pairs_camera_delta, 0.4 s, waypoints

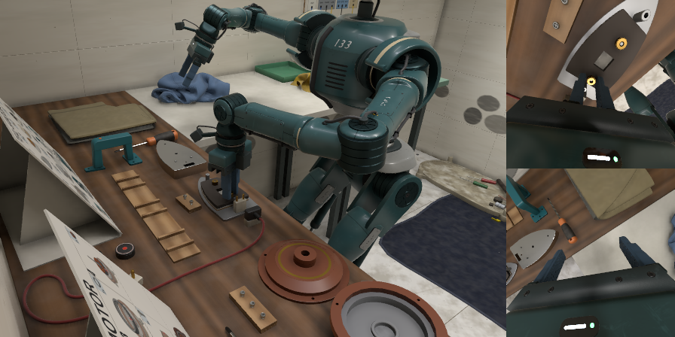R -219 -291 1306, -51 81 30, -26 -47 85, 100. L -55 55 981, -3 88 48, 53 -39 75, 20. Base. Camera 558, 4 -88 -48

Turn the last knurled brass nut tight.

R: position x=+0 y=+1 z=+1 | L: position x=+0 y=+0 z=+0 rotation rx=+0.8 ry=-14.2 rz=-7.7 grip=-10 | base forward=+0 left=+0 turn_left=+0.0
